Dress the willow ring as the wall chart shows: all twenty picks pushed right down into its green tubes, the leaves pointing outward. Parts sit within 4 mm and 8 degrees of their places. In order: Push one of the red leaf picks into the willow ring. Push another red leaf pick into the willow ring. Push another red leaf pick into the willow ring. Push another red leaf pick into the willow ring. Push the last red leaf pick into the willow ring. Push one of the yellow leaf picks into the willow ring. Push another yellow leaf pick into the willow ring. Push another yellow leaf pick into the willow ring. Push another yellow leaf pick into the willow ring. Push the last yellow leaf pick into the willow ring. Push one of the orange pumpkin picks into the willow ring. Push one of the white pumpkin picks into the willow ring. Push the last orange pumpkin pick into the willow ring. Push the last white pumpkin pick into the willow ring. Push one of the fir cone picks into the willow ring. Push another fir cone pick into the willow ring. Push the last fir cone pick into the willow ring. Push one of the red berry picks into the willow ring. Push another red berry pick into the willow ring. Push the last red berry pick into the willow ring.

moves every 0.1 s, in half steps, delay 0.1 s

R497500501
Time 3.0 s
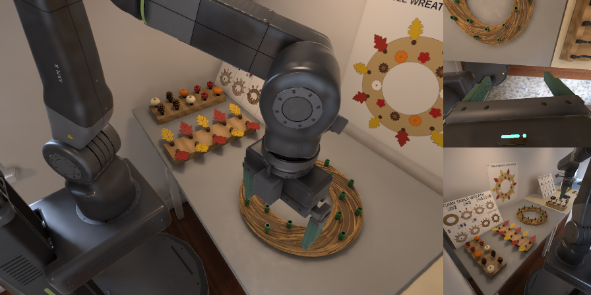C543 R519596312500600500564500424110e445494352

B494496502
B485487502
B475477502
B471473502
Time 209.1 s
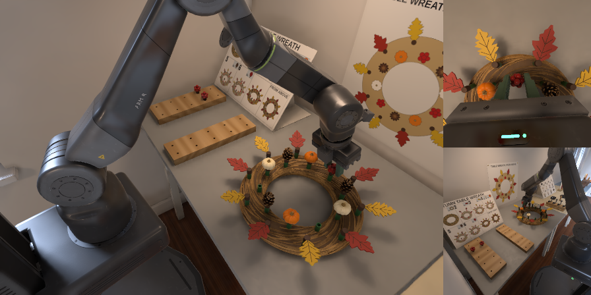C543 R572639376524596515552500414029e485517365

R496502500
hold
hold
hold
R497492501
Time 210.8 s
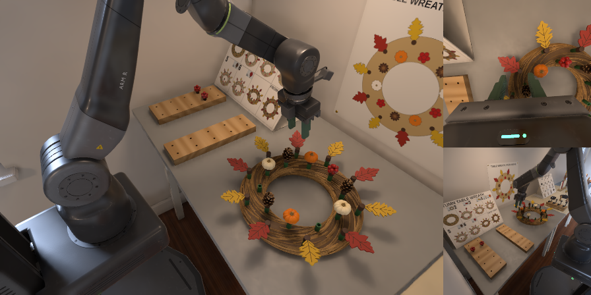C543 R547624405518598511552500414044e464506375

R426502583497500505500
R426502583497500505500
R426500583497500505500
R426500583499500506500
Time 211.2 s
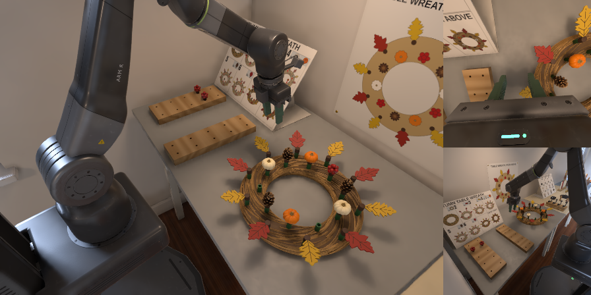C543 R532624423514599508552499414044e457506383

R426502583499500506500
R426502583497500505500
R426502583497498505500
R426500583497498505500
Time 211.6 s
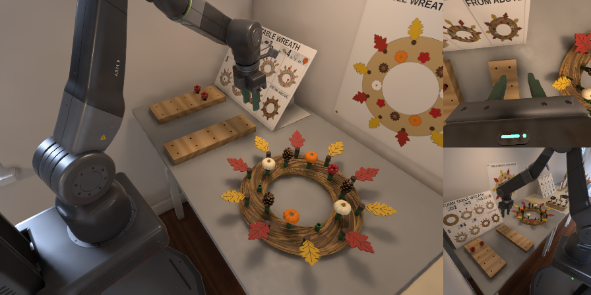C543 R516624441511599506552499415044e451507391

R426502583499500506500
R426502583499500506500
R426502583497500505500
R426502583497500505500
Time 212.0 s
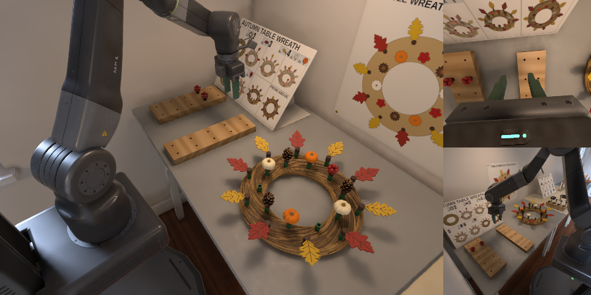C543 R501624459507600503552499415044e445510400

R427502582497500505500
R427502582499500506500
R427508582499500506500
R434524574497500505500
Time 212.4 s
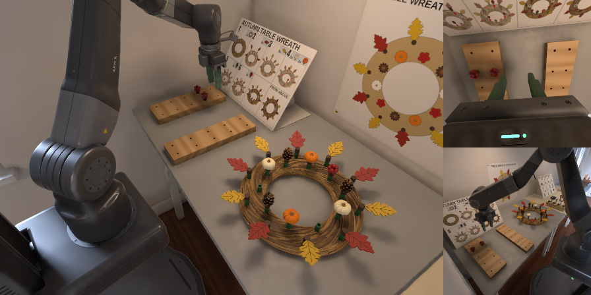C543 R485625476503600501552500415044e439515409

R443538563497500505500
R464542539
R482536517
R493520503
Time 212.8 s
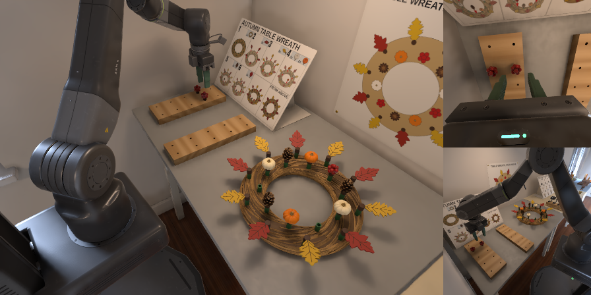C543 R477633485500600500552499415044e437521418

hold
hold
R497502501
hold
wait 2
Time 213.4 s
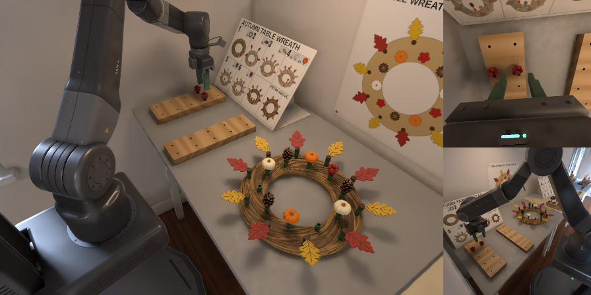C543 R477633485500600500552500415044e437522418

R498504499
hold
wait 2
R496520500
R496538500
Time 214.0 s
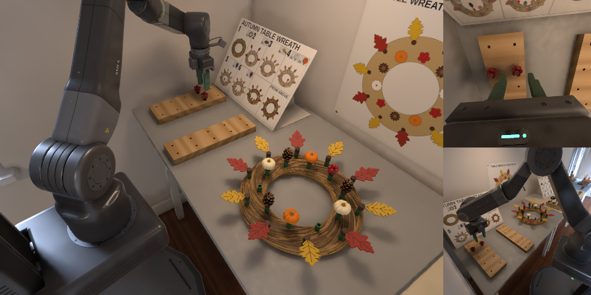C543 R477636485500600500552500415044e437522419

R496548502
R497544501
R497534498
R498520499
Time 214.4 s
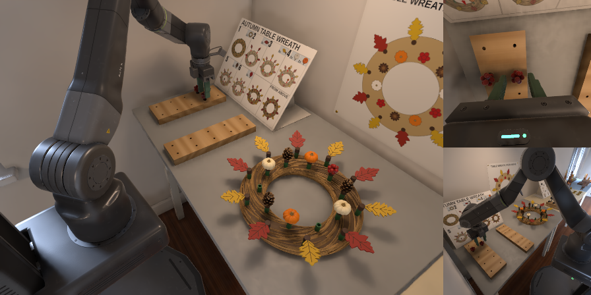C543 R477644485500600500552500415044e438526422

R497510501
hold
hold
R497502501500500500460
R497502501500500500460
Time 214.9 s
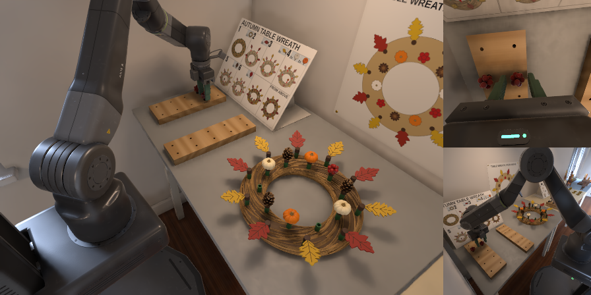C543 R477645485500600500552500415043e438527423

R497502501500500500460
R496502500500500500467
hold
hold
hold
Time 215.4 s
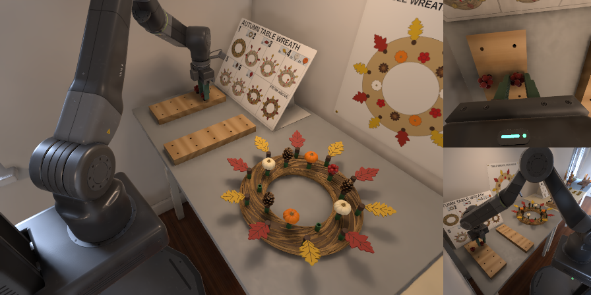C543 R477645485500600500552500415029e439527423

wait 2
R498490499
R498478499
R497464501
R497454501
R500438493
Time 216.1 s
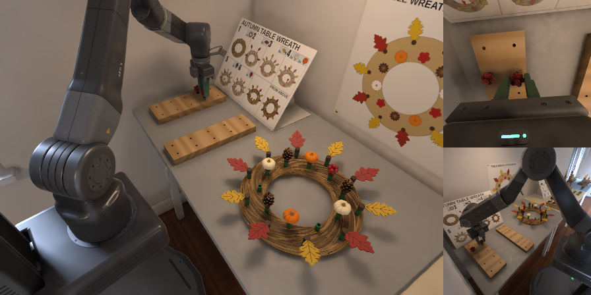C543 R477638485500600500552500415029e438523420

R504426482
R512422458
R519428434
R527452413
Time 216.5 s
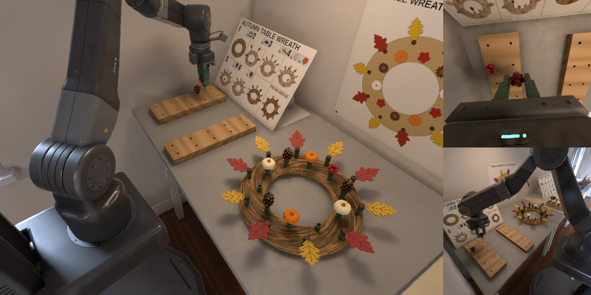C543 R480623479500600500552500415029e437513408

R532478402
R535496397
R535500397
R534500394
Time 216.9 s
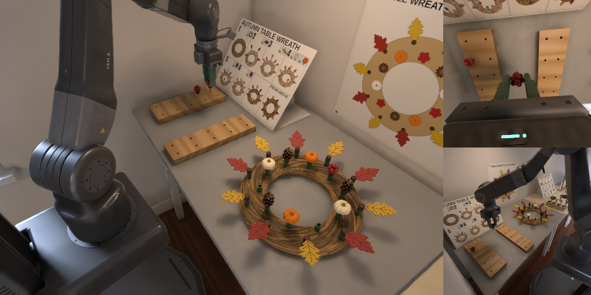C543 R488619458500600500552501415029e439505394

R534500394
R533502396
R533502396
R535500397
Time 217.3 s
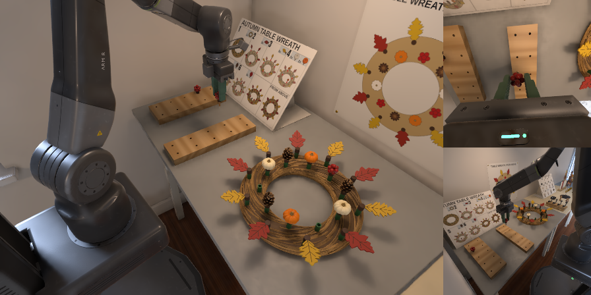C543 R497619432500600501552501415029e441500382

R536500395
R536502395
R533502396
R533500396
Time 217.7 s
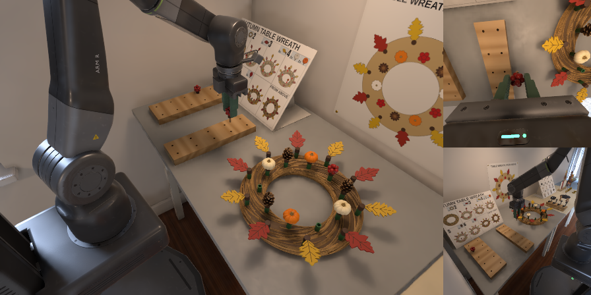C543 R505619409500600501552501415029e443497372

R533500396
R536500395
R536502395
R535506397
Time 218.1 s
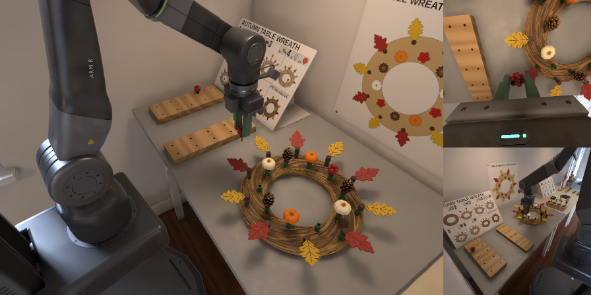C543 R512618390500600501552501415029e445496363

R533516400
R529538414
R523558432
R512556461
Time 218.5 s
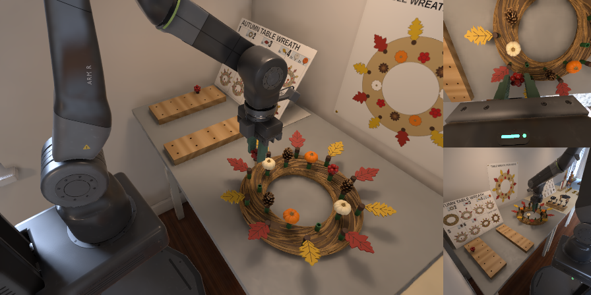C543 R519624370500600501552501415029e453498360

R504542486
R498522499
hold
hold
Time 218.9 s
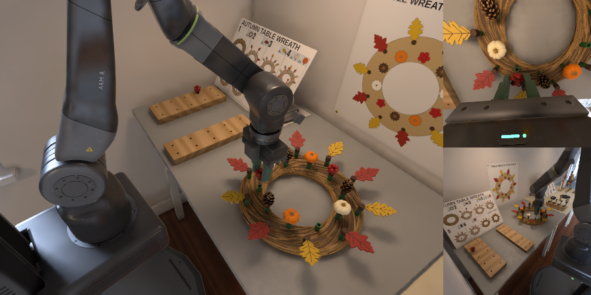C543 R521632366500600500552500415029e458500361

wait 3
R496500502
hold
hold
R497500501
hold
hold
R497504501
R497508501
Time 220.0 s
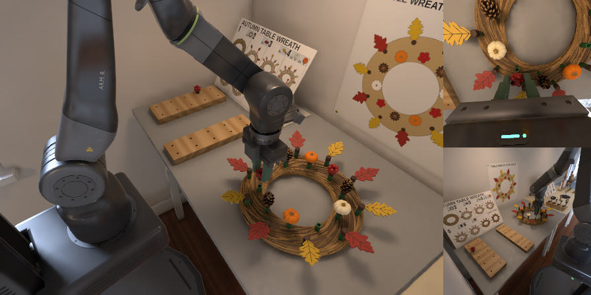C543 R521632366500600500552500415029e458500361

R497510501
R496512502
R496512502
R497510501
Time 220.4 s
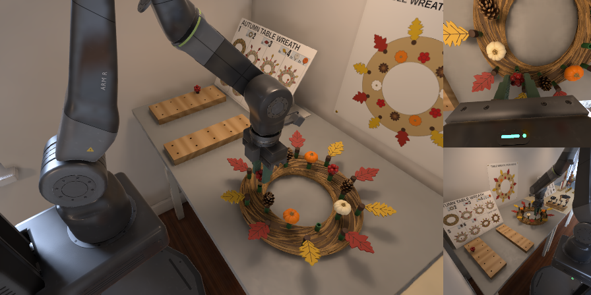C543 R521634366500600500552500415029e460501362

R497510501
R496510500
R497510501
R497510501
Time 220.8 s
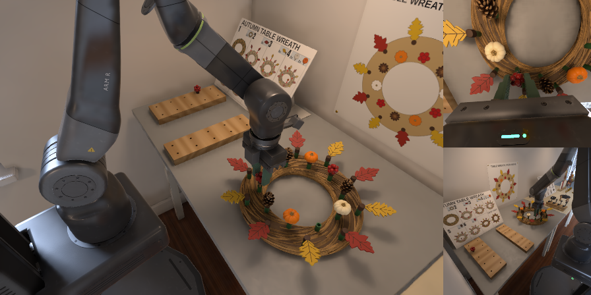C543 R521636366500600500552500415029e461502362

R497512501
R497512501
R497510501
R497510501500500500515
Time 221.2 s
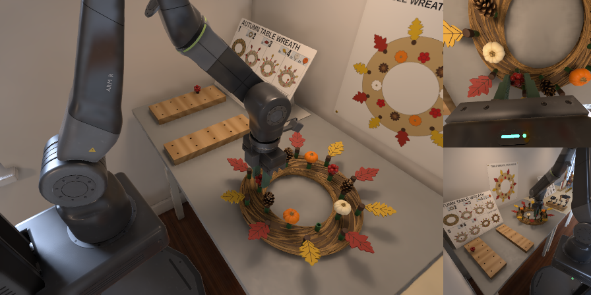C543 R521638366500600500552500415029e463503363

hold
hold
hold
hold
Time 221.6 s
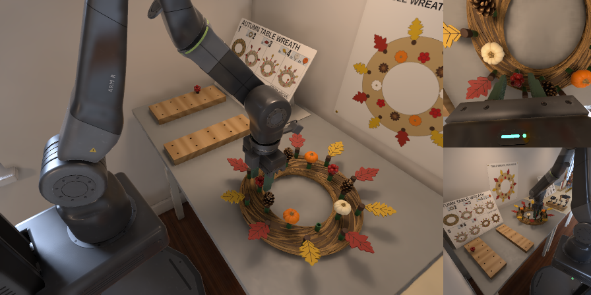C543 R521639366500600500552500415044e464503363

hold
R495492501
R495482501
R497470501
R495462504
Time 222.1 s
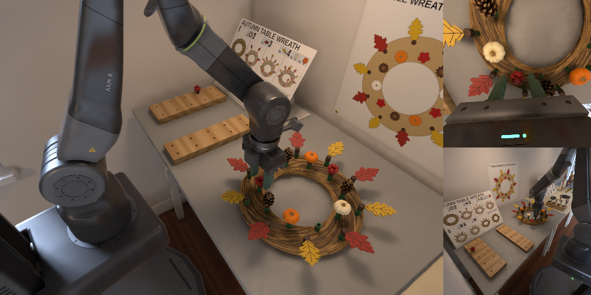C543 R521635366500600500552500415044e461501362

R489452522
R481450542
R472460569501500498500
R464478590502500497500
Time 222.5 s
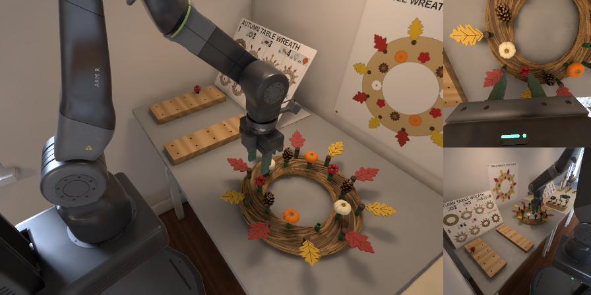C543 R517625377501600501552500415044e451498362

R458492599502500497500
R459498602502500497500
R458500603502500497500
R458502603502500497500
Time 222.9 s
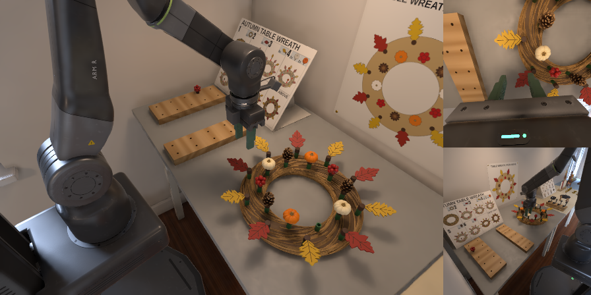C543 R510624396503600501552499415044e445497369

R458502603504500498500
R458502603504500498500
R458502603502500497500
R459504602502500497500
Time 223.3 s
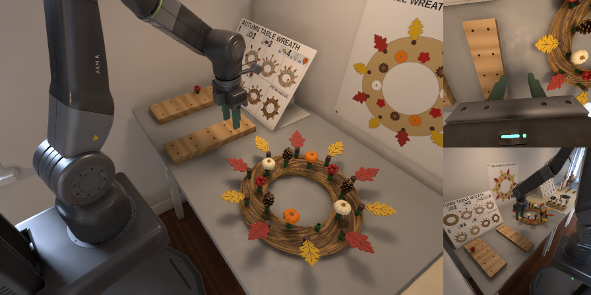C543 R501624418506600503552499415044e442498377

R459504602504500498500
R459502602504500498500
R458502603505500496500
R458502603
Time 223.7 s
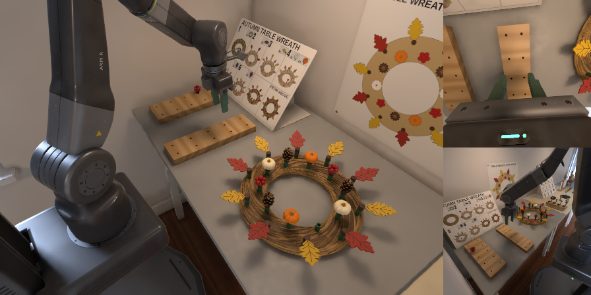C543 R493624440508600505552500415044e439501387

R457502600502500497500
R458502599502500497500
R459502602502500497500
R459502602502500497500
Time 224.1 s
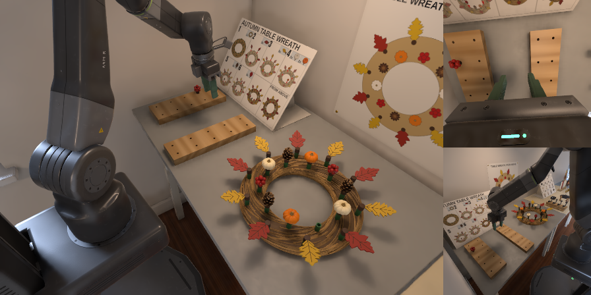C543 R484624461511599506552499414044e435506398

R459502602504500498500
R458502599504498498500
R458504599502498497500
R458510599502500497500
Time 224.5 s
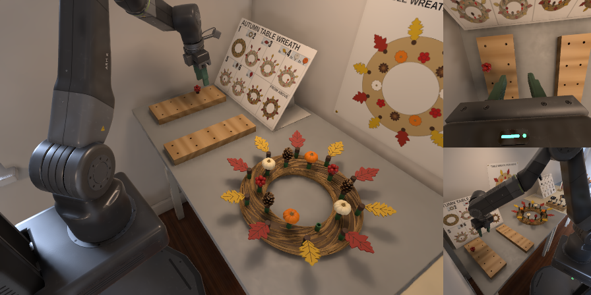C543 R476624483513599507552499415044e432514410

R464524590502500497500
R469538575504500498500
R479542546
R490534520
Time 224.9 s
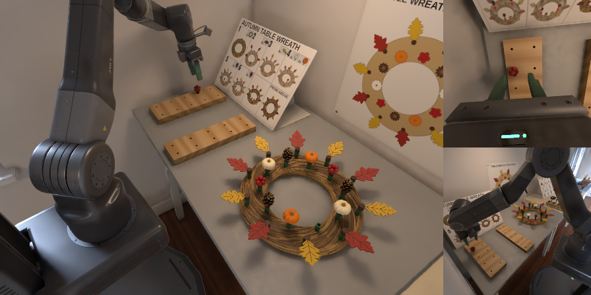C543 R470631499515599508552500415044e429523421

R495520504501500498500
hold
hold
hold
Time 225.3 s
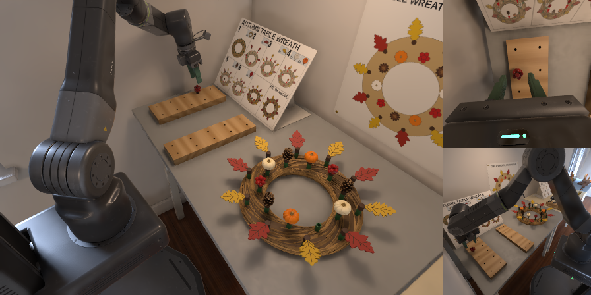C543 R469633499515598509552500415044e429524422

hold
hold
R498504499
R497504498
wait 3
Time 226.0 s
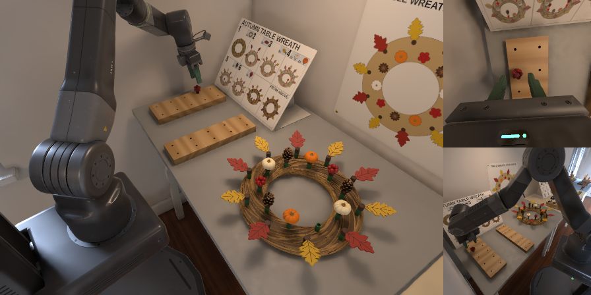C543 R469633499515598509552500415044e429524422

R497520501
R497540501
R497550501
R497544501
